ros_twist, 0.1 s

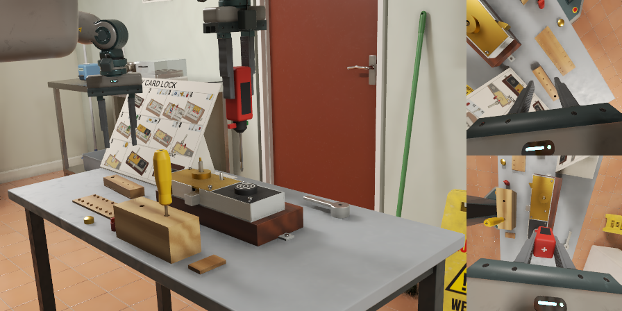R 525 31 281, 0 0 -100, 100 0 0, 42. L 445 388 144, 0 0 -100, -87 50 0, 54. Base. Camera -210 -780 417, 64 73 -24, 74 -67 -5

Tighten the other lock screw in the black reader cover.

right_twist: {linear: {x: -0.120, y: -0.175, z: 0.008}, angular: {x: 0.00, y: 0.00, z: 0.00}}
right_gripper: {position: 0.030}
left_twist: {linear: {x: 0.000, y: 0.000, z: 0.000}, angular: {x: 0.00, y: 0.00, z: 0.00}}
left_gripper: {position: 0.054}
cmd_vel: {linear: {x: -0.004, y: 0.000}, angular: {z: 0.00}}
